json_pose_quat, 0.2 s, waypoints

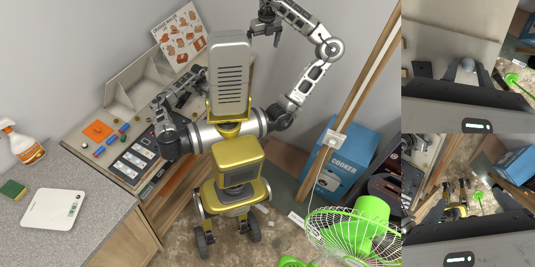R 317 -250 438, 0 0 -100, 0 -100 0, 110. L 541 -44 27, 13 -17 -98, -77 -64 0, 42. Base. Camera -552 229 1088, 61 -13 -78, -27 -96 -6
{"right": {"position": [0.317, -0.250, 0.438], "rotation": [0.000, -1.000, 0.000, 0.000], "gripper": 0.110}, "left": {"position": [0.541, -0.044, 0.027], "rotation": [0.047, 0.901, -0.421, 0.096], "gripper": 0.042}, "base": [0.000, 0.000, 0.000]}

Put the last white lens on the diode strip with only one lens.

{"left": {"position": [0.542, -0.044, 0.027], "gripper": 0.002}}
